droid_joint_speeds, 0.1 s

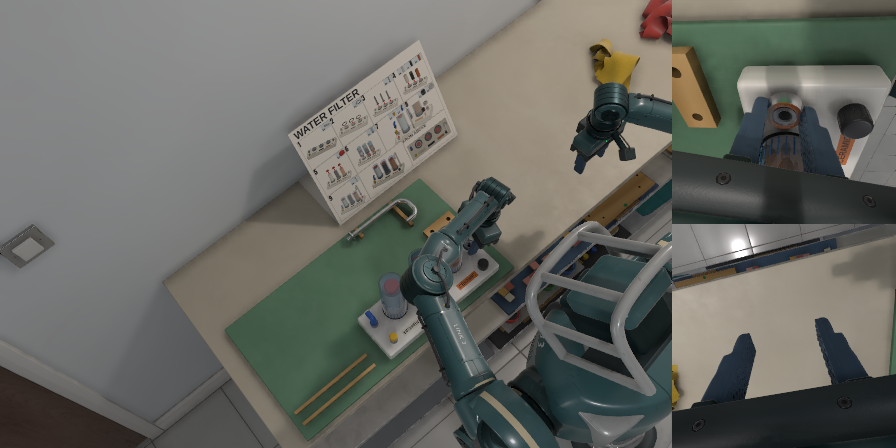R joints 103 78 -82 116 102 -107 40, 361 -360 1063, 0 0 -100, 0 100 0, 54. L joints 96 -14 -113 66 99 -83 153, 445 -85 881, 6 24 -97, -97 25 0, 29. Torso joints 381. Base. Camera -45 462 2393, 44 -20 -88, -62 -78 -13

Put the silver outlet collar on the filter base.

[0.00, 0.00, 0.00, 0.01, 0.00, 0.00, 0.01, 0.51, 0.01, 0.00, -0.01, 0.01, -0.01, 0.00, 0.01, 0.62, -0.001, 0.000, 0.000, 0.00]
